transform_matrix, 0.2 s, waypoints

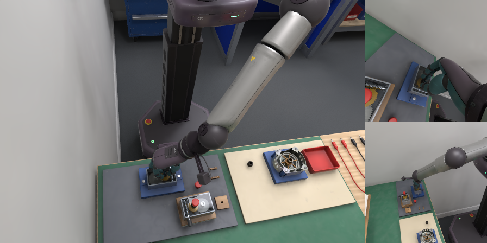R 543 -222 88, 3 -1 -100, -19 -98 1, 12, tips 14 31 125, 24 57 125, 6 60 125, -10 44 56, -22 41 51. Camera 806 -296 803, -51 21 -83, 25 97 9
matrix: 0.982 -0.188 0.028 0.543 -0.188 -0.982 -0.012 -0.222 0.030 0.007 -1.000 0.088; gripper: 0.012; thumb: 0.014 0.031 0.125; index: 0.024 0.057 0.125; middle: 0.006 0.060 0.125; ring: -0.010 0.044 0.056; little: -0.022 0.041 0.051

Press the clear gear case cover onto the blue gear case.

matrix: 0.982 -0.188 0.007 0.541 -0.188 -0.982 -0.014 -0.224 0.010 0.013 -1.000 0.087; gripper: 0.030; thumb: 0.015 0.019 0.124; index: 0.024 0.072 0.125; middle: 0.006 0.074 0.125; ring: -0.010 0.043 0.058; little: -0.021 0.039 0.053
